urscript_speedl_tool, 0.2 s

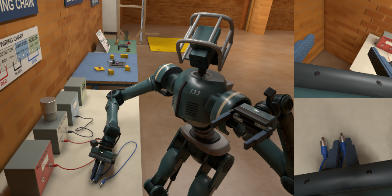R -188 739 743, -27 73 -63, -92 0 39, 12. L 251 351 535, -84 24 -48, -48 5 88, 110. Base. Camera 755, 2 43 90, 100 -5 0

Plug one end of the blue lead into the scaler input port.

speedl(in_tool([0.015, 0.005, -0.027, -0.03, -0.01, 0.03]), a=5) # right
rq_move(255) # right
speedl(in_tool([0.000, 0.000, 0.000, 0.00, 0.00, 0.00]), a=5) # left
rq_move(0) # left
set_base([0.000, 0.000, 0.00])
